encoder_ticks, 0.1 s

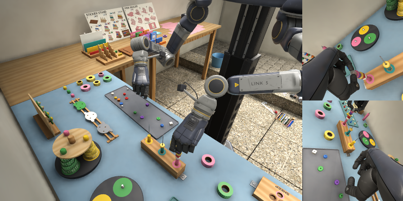R joints 50 31 -53 102 51 -87 -33, 472 -162 943, 2 2 -100, 62 78 3, 10, tips 17 29 106, 18 66 108, 7 43 74, -10 40 66, -22 39 59. L joints 38 82 -103 90 45 -60 71, 580 149 942, 2 0 -100, -100 -5 -2, 1, tips 18 -34 106, 19 -57 108, 7 -44 64, -10 -41 57, -21 -41 52. Torso joints 630. Base. Camera 907 356 1444, -53 -58 -62, -74 67 0
2614,2400,1449,3209,2623,1058,1669,10,17,29,106,18,66,108,7,43,74,-10,40,66,-22,39,59,2475,2979,875,3071,2556,1368,2856,1,18,-34,106,19,-57,108,7,-44,64,-10,-41,57,-21,-41,52,630,0,0,2048

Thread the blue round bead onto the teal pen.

2614,2401,1449,3208,2623,1058,1669,10,17,29,106,18,65,108,7,43,74,-10,40,66,-21,39,59,2518,3021,832,3048,2709,1565,2571,0,18,-38,104,20,-53,106,7,-45,63,-11,-42,56,-21,-41,52,630,0,0,2048
